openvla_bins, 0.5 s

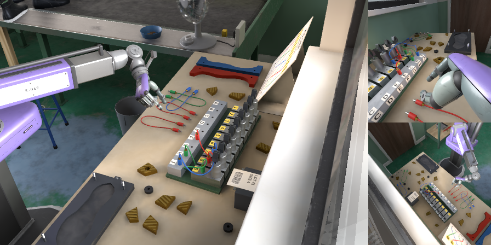R -86 -71 1471, 71 67 22, -33 58 -74, 8, tips 15 28 122, 15 67 123, 6 36 86, -9 32 79, -18 32 70. Base. Camera 962, -4 -79 -61

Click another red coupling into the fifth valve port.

131 167 158 129 129 128 22 128 128 128 128 128 128 128 128 128 128 128 128 128 128 128 128 128 128
